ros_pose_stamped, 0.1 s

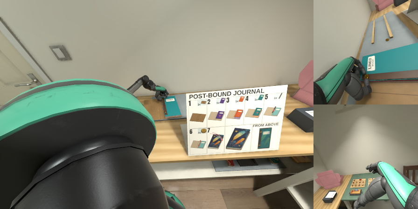R 380 -427 568, 67 43 -60, 67 -71 24, 96, tips 15 -12 123, 21 106 124, 4 106 125, -13 107 122, -28 104 102. L 433 608 27, 5 -14 -99, -100 6 -6, 7, tips 18 -31 106, 18 -61 108, 6 -45 63, -10 -42 56, -22 -42 51. Base. Head 58 38. Camera 89 73 532, 36 67 -65, 84 -53 -8
right_pose: {position: {x: 0.3801, y: -0.4266, z: 0.5683}, orientation: {x: -0.810, y: -0.379, z: -0.444, w: 0.060}}
right_gripper: {position: 0.0960}
right_thumb: {thumb_x: 0.0149, thumb_y: -0.0120, thumb_z: 0.1231}
right_index: {index_x: 0.0211, index_y: 0.1056, index_z: 0.1242}
right_middle: {middle_x: 0.0039, middle_y: 0.1063, middle_z: 0.1253}
right_ring: {ring_x: -0.0125, ring_y: 0.1067, ring_z: 0.1216}
right_little: {little_x: -0.0281, little_y: 0.1044, little_z: 0.1022}
left_pose: {position: {x: 0.4326, y: 0.6078, z: 0.0274}, orientation: {x: 0.682, y: -0.727, z: 0.069, w: 0.030}}
left_gripper: {position: 0.0071}
left_thumb: {thumb_x: 0.0177, thumb_y: -0.0309, thumb_z: 0.1060}
left_index: {index_x: 0.0182, index_y: -0.0614, index_z: 0.1077}
left_middle: {middle_x: 0.0064, middle_y: -0.0446, middle_z: 0.0630}
left_ring: {ring_x: -0.0098, ring_y: -0.0423, ring_z: 0.0557}
left_little: {little_x: -0.0219, little_y: -0.0417, little_z: 0.0507}
base: {forward: 0.0000, left: 0.0000, turn_left: 0.000}
head: {pan: 1.011, tilt: 0.663}

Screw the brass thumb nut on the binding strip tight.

right_pose: {position: {x: 0.3796, y: -0.4269, z: 0.5684}, orientation: {x: -0.810, y: -0.379, z: -0.444, w: 0.060}}
left_pose: {position: {x: 0.4314, y: 0.6082, z: 0.0281}, orientation: {x: 0.820, y: -0.567, z: 0.077, w: 0.011}}
left_gripper: {position: 0.0096}
left_thumb: {thumb_x: 0.0177, thumb_y: -0.0297, thumb_z: 0.1060}
left_index: {index_x: 0.0172, index_y: -0.0647, index_z: 0.1077}
left_middle: {middle_x: 0.0064, middle_y: -0.0445, middle_z: 0.0692}
left_ring: {ring_x: -0.0098, ring_y: -0.0402, ring_z: 0.0603}
left_little: {little_x: -0.0214, little_y: -0.0401, little_z: 0.0552}
base: {forward: 0.0001, left: 0.0000, turn_left: 0.000}
head: {pan: 1.009, tilt: 0.662}
